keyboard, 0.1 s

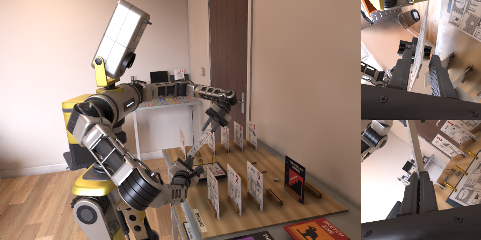R 16 457 1008, 26 -17 95, 74 67 -8, 1. L 101 378 1125, -60 59 -54, 74 67 -8, 26. Base. Camera 604, -1 27 96, 100 5 0

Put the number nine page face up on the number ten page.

R> x1 L> d1 r2 w2
